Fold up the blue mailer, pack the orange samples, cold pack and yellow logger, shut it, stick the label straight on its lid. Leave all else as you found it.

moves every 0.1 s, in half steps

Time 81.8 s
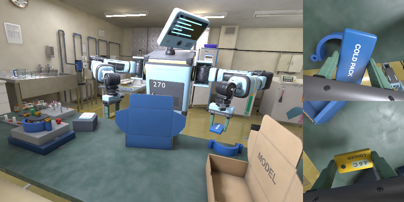C516 R446585454500600501454501411071e402514514 L589585425500600500422500563058e657520460

hold
R500500500
hold
hold
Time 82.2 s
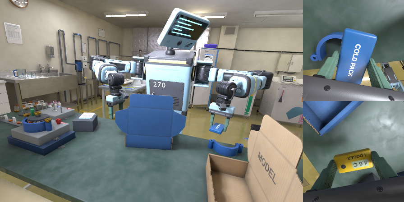C516 R449585452500600500455500411071e404514511 L589585425500600500422500563058e657520460

hold
hold
L501500502
hold
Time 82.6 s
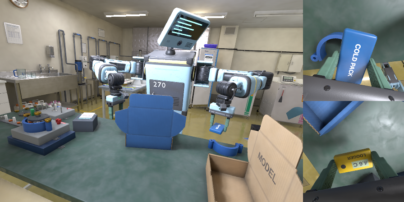C516 R449585452500600500455500411071e404514511 L589585425500600500422500563058e657520460

hold
hold
B499499502
B498494507
B495487516
